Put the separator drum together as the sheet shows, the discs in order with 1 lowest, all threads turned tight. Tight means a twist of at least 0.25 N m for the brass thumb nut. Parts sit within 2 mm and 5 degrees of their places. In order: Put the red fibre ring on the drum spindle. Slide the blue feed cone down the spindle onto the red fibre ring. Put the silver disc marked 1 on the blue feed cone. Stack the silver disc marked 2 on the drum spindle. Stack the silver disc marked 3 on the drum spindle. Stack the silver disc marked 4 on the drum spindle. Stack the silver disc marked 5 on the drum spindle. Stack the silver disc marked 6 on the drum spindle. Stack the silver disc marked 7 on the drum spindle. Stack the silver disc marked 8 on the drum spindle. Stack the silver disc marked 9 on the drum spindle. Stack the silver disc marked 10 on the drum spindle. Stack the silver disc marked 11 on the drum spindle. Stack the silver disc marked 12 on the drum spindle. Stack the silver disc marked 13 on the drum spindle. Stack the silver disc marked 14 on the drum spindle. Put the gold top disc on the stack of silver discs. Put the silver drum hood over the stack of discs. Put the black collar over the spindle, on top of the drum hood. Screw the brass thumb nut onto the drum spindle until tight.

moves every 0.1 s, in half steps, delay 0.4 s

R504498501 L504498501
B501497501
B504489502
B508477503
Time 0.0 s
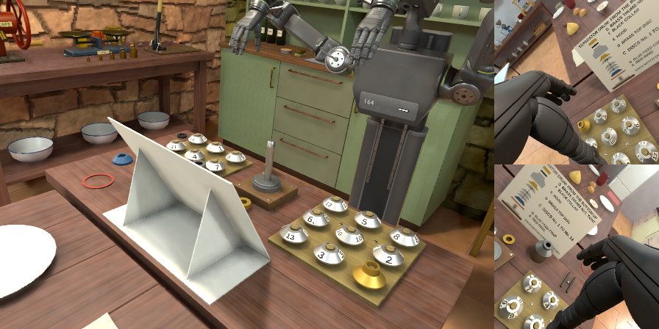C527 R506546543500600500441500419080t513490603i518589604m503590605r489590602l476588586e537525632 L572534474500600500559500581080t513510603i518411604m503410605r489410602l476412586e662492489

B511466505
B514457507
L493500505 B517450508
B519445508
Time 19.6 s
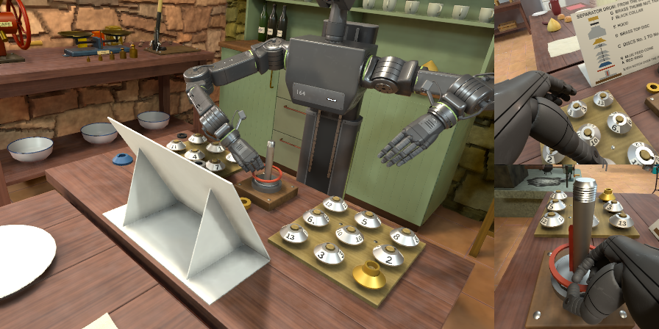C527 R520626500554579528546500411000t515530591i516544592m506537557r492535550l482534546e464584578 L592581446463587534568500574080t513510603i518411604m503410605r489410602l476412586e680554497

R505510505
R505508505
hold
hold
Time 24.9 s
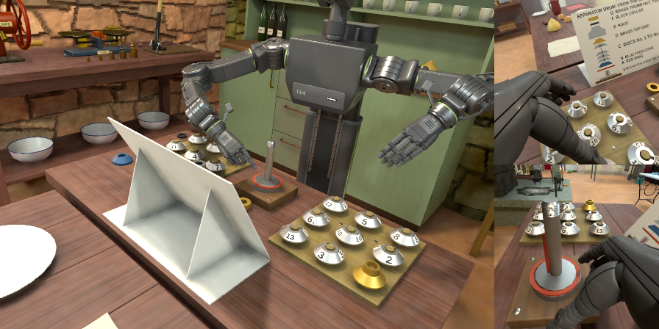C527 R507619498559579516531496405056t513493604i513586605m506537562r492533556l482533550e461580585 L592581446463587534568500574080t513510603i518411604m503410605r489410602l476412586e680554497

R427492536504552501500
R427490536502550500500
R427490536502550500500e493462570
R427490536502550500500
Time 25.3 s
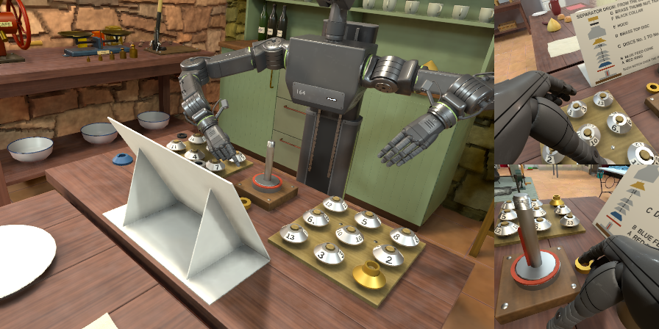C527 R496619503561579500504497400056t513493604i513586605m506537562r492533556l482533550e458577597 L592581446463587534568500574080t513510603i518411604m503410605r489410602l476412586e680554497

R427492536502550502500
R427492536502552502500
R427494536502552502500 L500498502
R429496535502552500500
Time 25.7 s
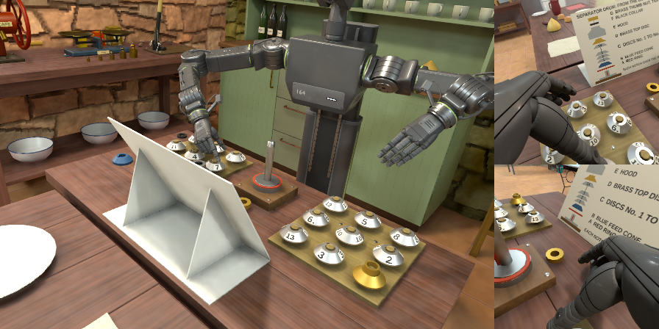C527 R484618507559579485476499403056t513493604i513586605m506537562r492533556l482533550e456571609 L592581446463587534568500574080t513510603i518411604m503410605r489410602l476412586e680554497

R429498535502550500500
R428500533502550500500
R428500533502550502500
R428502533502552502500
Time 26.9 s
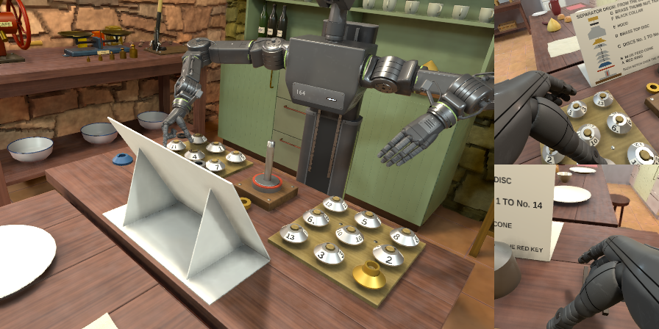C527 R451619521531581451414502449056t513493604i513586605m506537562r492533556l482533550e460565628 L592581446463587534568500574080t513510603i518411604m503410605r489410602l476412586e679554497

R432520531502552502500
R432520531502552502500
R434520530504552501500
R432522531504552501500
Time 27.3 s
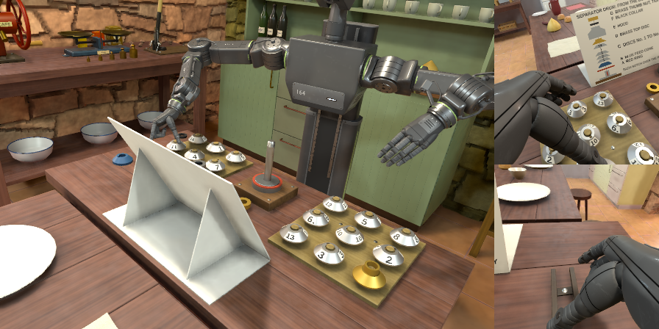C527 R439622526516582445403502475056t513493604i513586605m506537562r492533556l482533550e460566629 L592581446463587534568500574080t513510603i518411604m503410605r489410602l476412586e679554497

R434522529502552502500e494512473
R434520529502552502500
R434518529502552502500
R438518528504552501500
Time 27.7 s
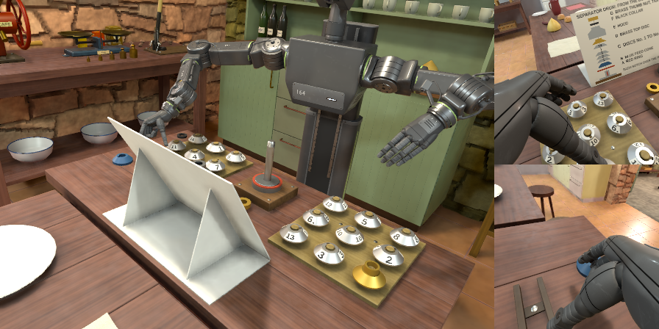C527 R426626531498583445400502506056t513493604i513586605m506537562r492533556l482533550e459568627 L592581446463587534568500574080t513510603i518411604m503410605r489410602l476412586e679554497

R443514525504552501500
R452512520504552501500
R464508516502548502500
R477504510502536502500
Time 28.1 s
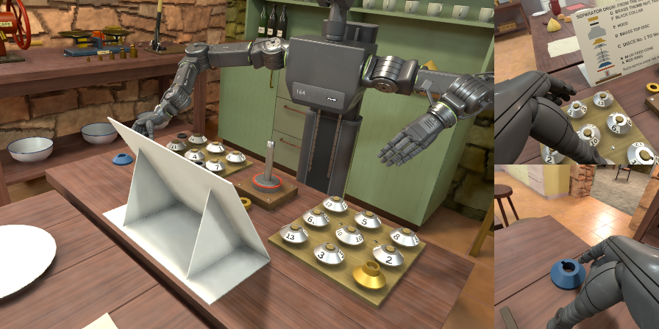C527 R416629535483584449406501534056t513493604i513586605m506537562r492533556l482533550e458570622 L592581446463587534568500574080t513510603i518411604m503410605r489410602l476412586e679554497

hold
hold
hold
R500498502
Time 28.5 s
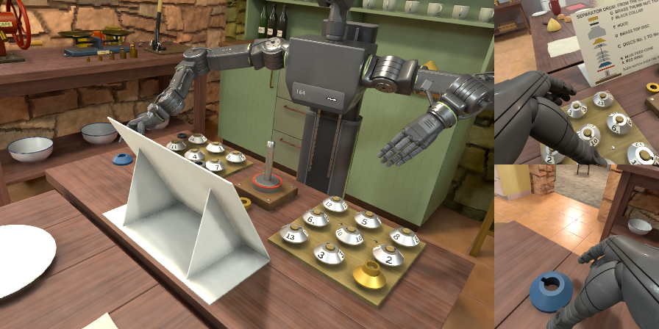C527 R410630538472585455416500554056t513493604i513586605m506537562r492533556l482533550e458573616 L592581446463587534568500574080t513510603i518411604m503410605r489410602l476412586e680554497

hold
R500500500
R492510489
R486520478
R484536472
R484546474
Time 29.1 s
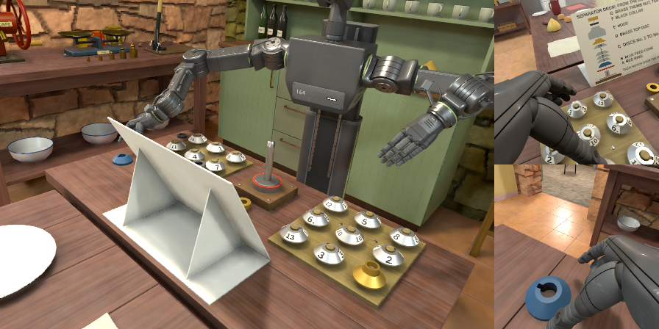C527 R409630538470585457418500557056t513493604i513586605m506537562r492533556l482533550e458574614 L592581446463587534568500574080t513510603i518411604m503410605r489410602l476412586e680554497

R489548481e503520465
R495544491
R500530498
hold
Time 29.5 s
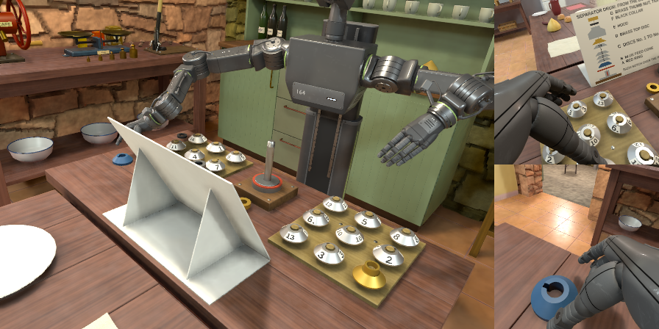C527 R407635534470585457418500557056t513493604i513586605m506537562r492533556l482533550e458577610 L592581446463587534568500574080t513510603i518411604m503410605r489410602l476412586e680554497

hold
hold
hold
hold
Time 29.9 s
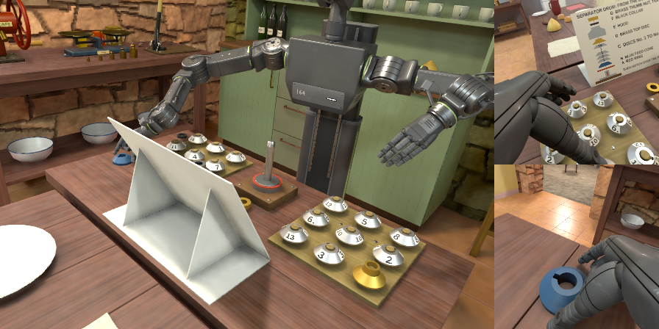C527 R406640533470585457418500557056t513493604i513586605m506537562r492533556l482533550e458579607 L592581446463587534568500574080t513510603i518411604m503410605r489410602l476412586e680554497

R500500498t500505500i500494500
R497502496t500511500i500488500
Rt500511500i500488500
Rt500510500i500495500
Rt500501500
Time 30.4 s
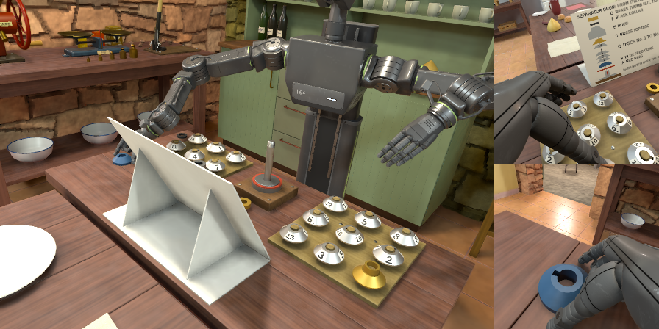C527 R406641532470585457418500557050t513496605i513582605m506537562r492533556l482533550e458579607 L592581446463587534568500574080t513510603i518411604m503410605r489410602l476412586e680554497

Rt500506501i500492501m500500499r500501499l500500499
Rt500510501i501486501m500500497r500500497l500500498
Rt500512501i501487500
Rm500500497l501500498
R502496502t500513500m500500497r500500498l501500498
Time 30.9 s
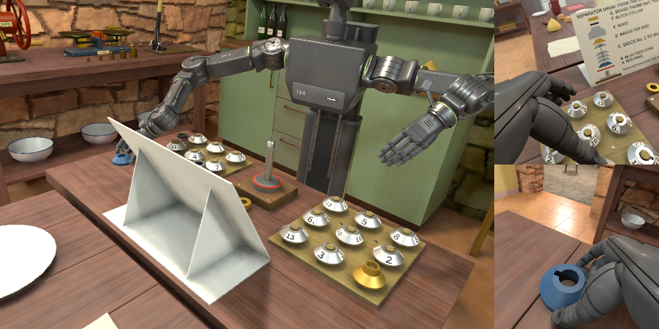C527 R405641532470585457418500557043t513501605i513576605m506537562r492534555l482533550e458579606 L592581446463587534568500574080t513510603i518411604m503410605r489410602l476412586e680554497

R502488502t500512500r500500498
R502474502500498500500t500513500m500500497r500500498l500500498
R510462498500486500500
R519454495500470500500m500500498r500500498l500500498
R535450491500456500500m500500498r500500498
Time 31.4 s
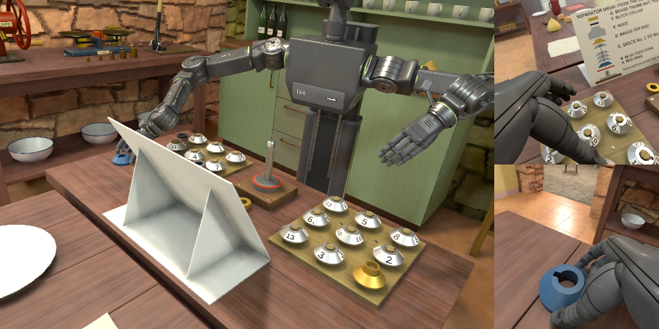C527 R406641532470585457418500557042t513501605i513575605m506537557r492533552l483533547e458579606 L592581446463587534568500574080t513510603i518411604m503410605r489410602l476412586e680554497

R548450486500450500500
R560452481498448500500
R566454480498448500500t501512501i500488500m500501499r499501499l500501499
R569458477500448500500
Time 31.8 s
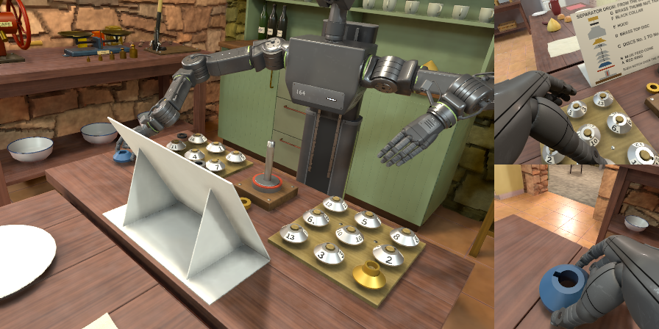C527 R407636531474585454413500549042t512501605i513575605m506537555r492533550l483533545e458576611 L592581446463587534568500574080t513510603i518411604m503410605r489410602l476412586e680554497

R569460477500446500500
R569462477500446500500
R571462477500446498500r500501499l500501500
R573464477500446498500
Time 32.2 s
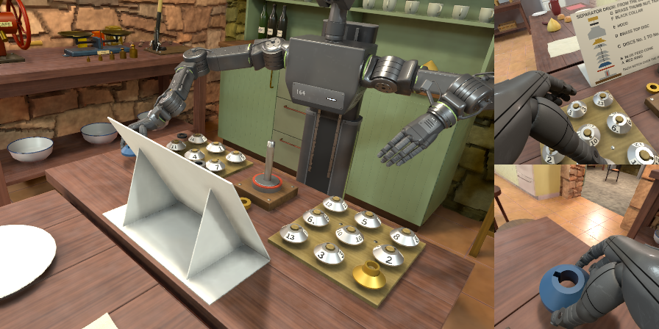C527 R417629528487585448403500524042t512501605i513575605m506538553r492534549l482533544e458572618 L592581446463587534568500574080t513510603i518411604m503410605r489410602l476412586e680554497

R571464477500448498500
R571466477498448500500
R571466475498448500500
R573466475498446500500
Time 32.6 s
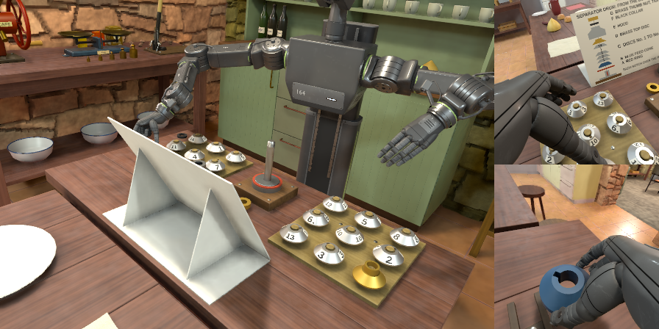C527 R428623524502585447400500495042t513501605i512575605m506538553r491535548l482534543e458569622 L592581446463587534568500574080t513510603i518411604m503410605r489410602l476412586e679554497

R573466475500446498500
R573466475500446500500e497488492
R573468475500448500500e494484489
R575468474500448500500e495492483
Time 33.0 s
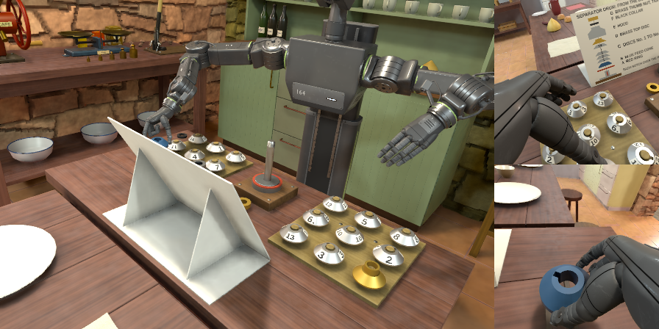C527 R441617519519585451407500464042t513501605i512575605m506538553r491535548l482535543e458567624 L592581446463587534568500574080t513510603i518411604m503410605r489410602l476412586e679554497

R575468474500448498500e494496477
R575470472500446498500e494498473
R573470473498446498500e493498469
R575470472498446500500
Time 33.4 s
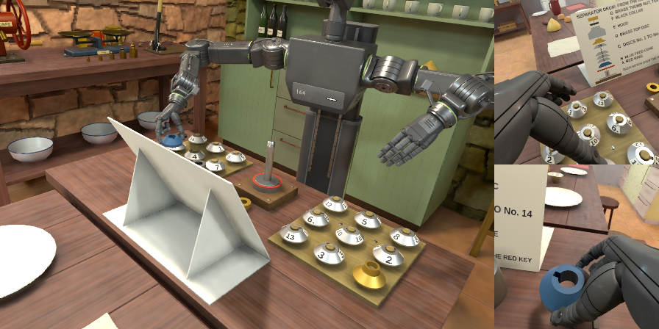C527 R453612515532585458421500439042t513501605i512575605m506538553r491535548l482535543e458565623 L592581446463587534568500574080t513510603i518411604m503410605r489410602l476412586e679554497

R575470472498448500500
R577470472500448500500
R577470472500448500500
R577472472500446500500
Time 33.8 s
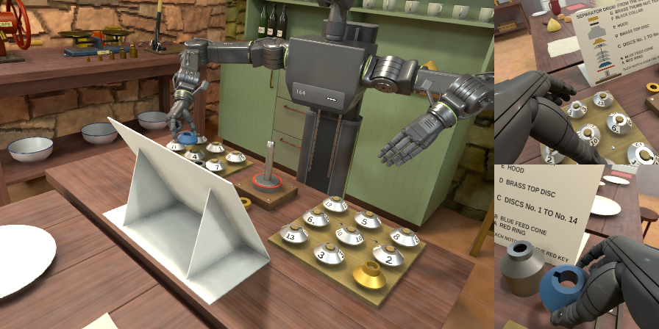C527 R464609512542585468439500421042t513501605i512575605m506538553r491535548l482535543e457564619 L592581446463587534568500574080t513510603i518411604m503410605r489410602l476412586e679554497

R577472474500446498500
R577472474498446498500
R577472474498446498500
R579474472500448500500e502504423
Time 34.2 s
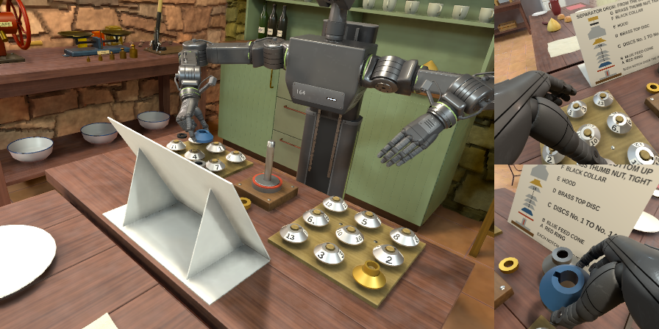C527 R477604507549585483466500406042t513501605i512575605m506538553r491535548l482535543e456565611 L592581446463587534568500574080t513510603i518411604m503410605r489410602l476412586e680554497

R579474472500448500500e505500416
R579474472500448500500
R579476474500448500500
R581474473498448498500
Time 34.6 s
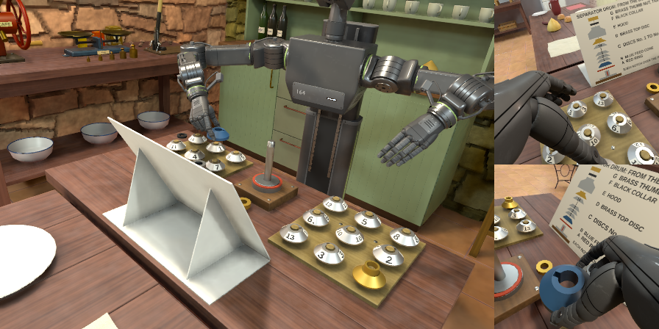C527 R488600503553585495491500400042t513501605i512575605m506538553r491535548l482535543e455567601 L592581446463587534568500574080t513510603i518411604m503410605r489410602l476412586e680554497

R581476473498448498500
R581478471500448498500
R581480471500448500500
R581480473500448500500
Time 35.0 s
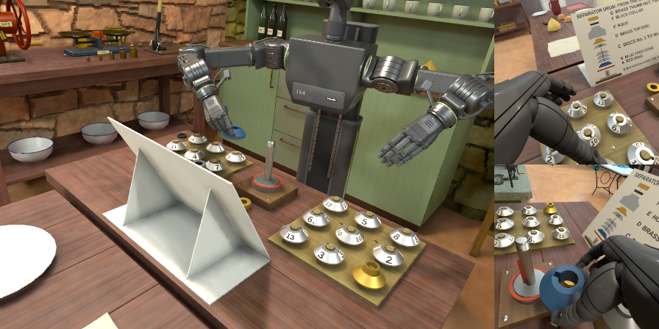C527 R501596498551585512523500403042t513501605i512575605m506538553r491535548l482535543e457567588 L592581446463587534568500574080t513510603i518411604m503410605r489410602l476412586e680554497

R581484473498448500500e546490402
R573492477498448500500e548480406
R562500480500450500500e548472416
R541512488500464500500e536480442
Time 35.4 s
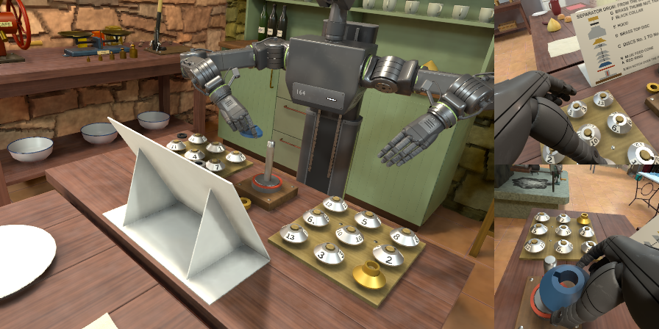C527 R514593494546585526550500413042t513501605i512575605m506538553r491535548l482535543e462568573 L592581446463587534568500574080t513510603i518411604m503410605r489410602l476412586e680554497

R521520495e521488466
R508518501e508492487
Rt499512500i501488500r500501499e503500495
hold
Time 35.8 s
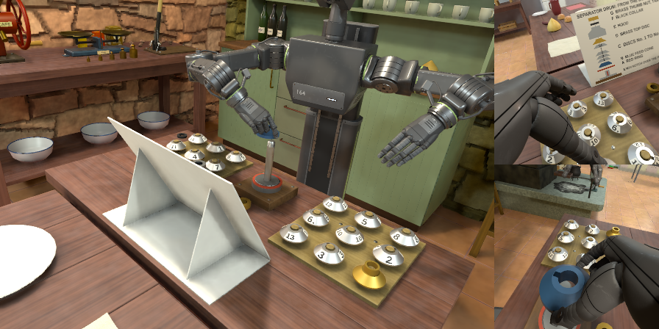C527 R523592490538585537569500428042t513501605i512575605m506538553r491535548l482535543e469564560 L592581446463587534568500574080t513510603i518411604m503410605r489410602l476412586e680554497

hold
hold
Rt501512500
hold
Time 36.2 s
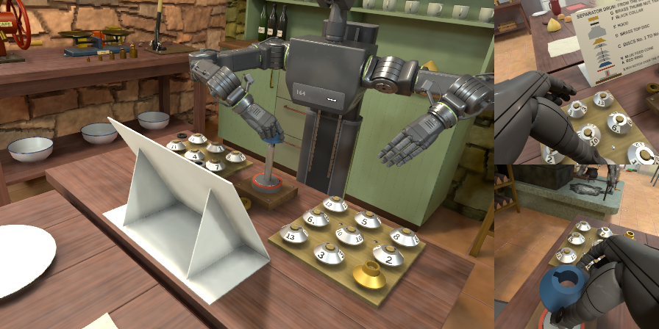C527 R525595490536585539573500432042t512501605i512575605m506538553r492536547l482535543e470564558 L592581446463587534568500574080t513510603i518411604m503410605r489410602l476412586e680554497

R499502504
R499504504500504500500
R501508504
R501514504t502512501
R498520502
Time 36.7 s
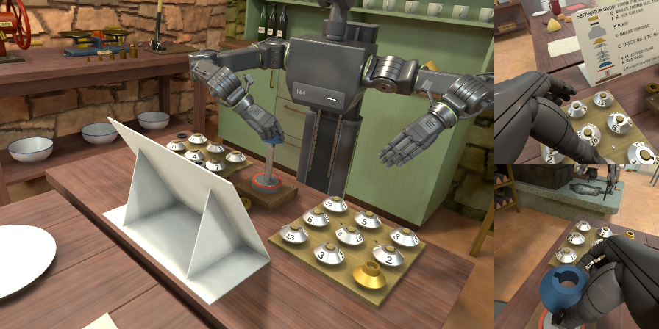C527 R525595490536585539573500432042t511501605i512575605m506538553r492536547l482535543e470564558 L592581446463587534568500574080t513510603i518411604m503410605r489410602l476412586e680554497

R498528502
R498538502
R500546502
R500550502
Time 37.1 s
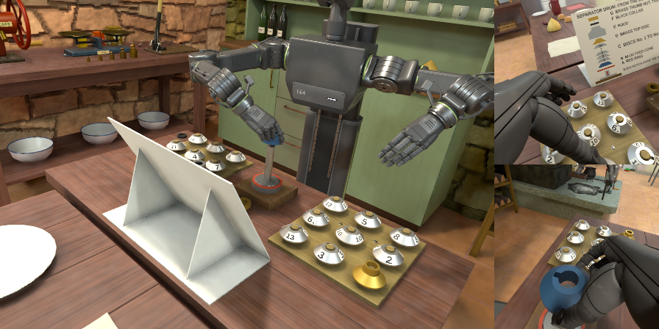C527 R525597490537585538572500431043t512501605i512574605m506538553r492536547l482535543e469565559 L592581446463587534568500574080t513510603i518411604m503410605r489410602l476412586e680554497

R500552502e506522497
R501558504500500500500e506522497
R501566504
R501570504
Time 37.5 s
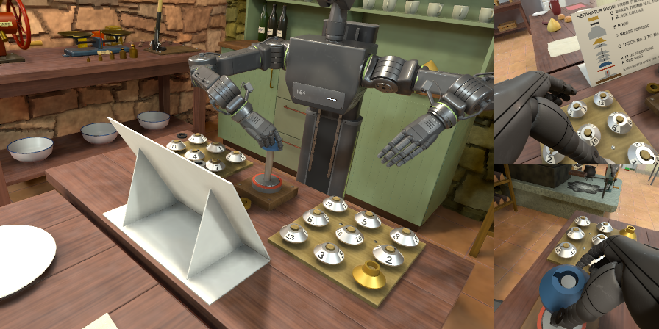C527 R525604490537585538572500431043t512501605i512574605m506538553r492536547l482535543e470569559 L592581446463587534568500574080t513510603i518411604m503410605r489410602l476412586e680554497

R500574502
R500576502
R501572504
R499558504
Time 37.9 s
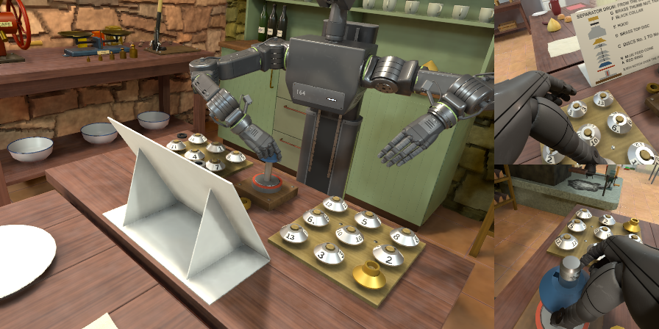C527 R525612490537585539572500431043t512501605i512574605m506538553r492536547l482535543e471573559 L592581446463587534568500574080t513510603i518411604m503410605r489410602l476412586e680554497

R499540504
R500522502
R500510502
hold
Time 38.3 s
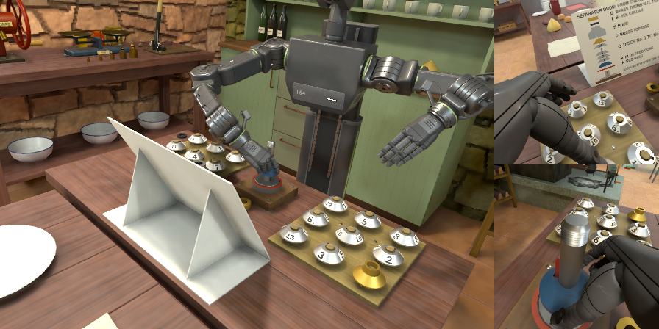C527 R525625490537584539572500431043t512501605i512574605m506538553r492536547l482535543e473579559 L592581446463587534568500574080t513510603i518411604m503410605r489410602l476412586e680554497

hold
hold
R500500502500496500500t501510500i501492500
R500500502500494500500t500503500i500497500
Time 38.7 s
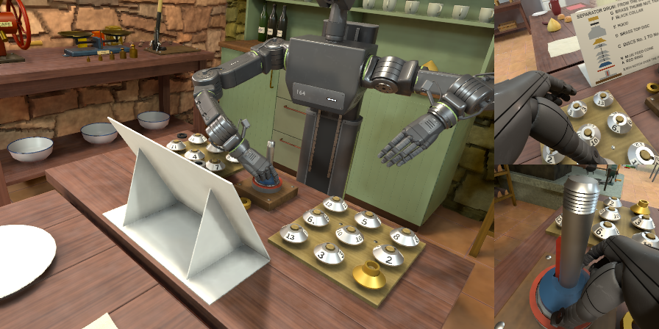C527 R525628490537585539572500431043t512501605i512574605m506538553r492536547l482535543e473581559 L592581446463587534568500574080t513510603i518411604m503410605r489410602l476412586e680554497

R500500502500494500500t500499500i500501500
Rt500499500i500501500
Rt500498500i500502500
R498498502t500498500i500502500
R491496495t500495500i500507500m500500501r500499501l500500501
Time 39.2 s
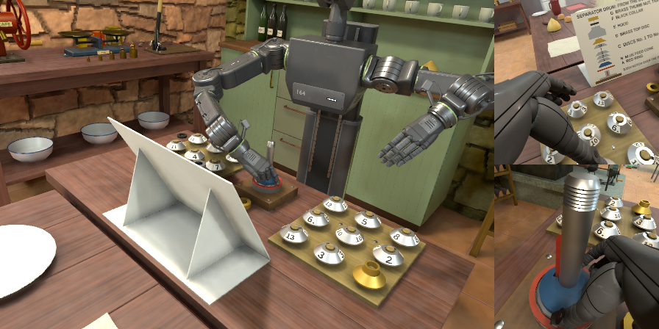C527 R525629490536585539574500432044t512499604i512575605m506538553r492536547l482535543e474581558 L592581446463587534568500574080t513510603i518411604m503410605r489410602l476412586e680554497

R484488486t500493499i500511499m500499504r500498503l500499503
R474474476m500500505r500499505e510478476
R465460473m500500505l501499504e509472478
R452450489500510500500m500500505r500500502l501499503
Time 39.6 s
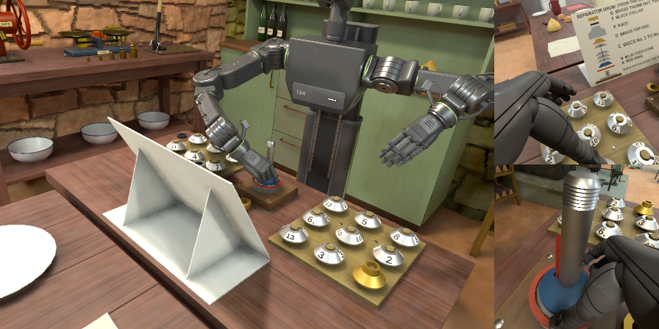C527 R525628490536585540574500433050t512496605i512579605m506538553r492535547l482535543e474581558 L592581446463587534568500574080t513510603i518411604m503410605r489410602l476412586e680554497

R438446518500520500500r500500502l500499503
R426452558500528500500m500499503
R419460593500530500500r500500502
R419472618500532500500r500500502e421478646
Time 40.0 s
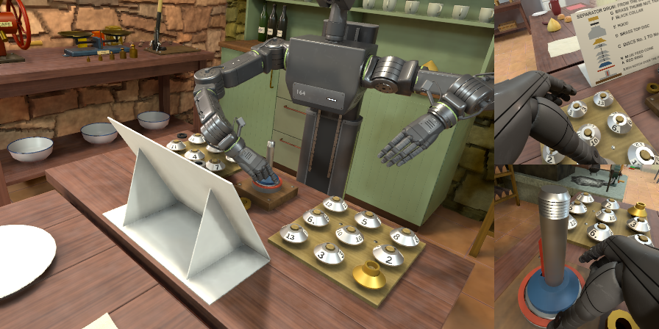C527 R520624486536585540574500432059t512491604i512588604m506538559r492534552l482533548e475577555 L592581445463587534568500574080t513510603i518411604m503410605r489410602l476412586e680554497

R423484631500532500500l501500501e432478662
R428494639500532500500e447478668
R431502640500532500500r500500501e464480670
R433510642500530498500e480480669
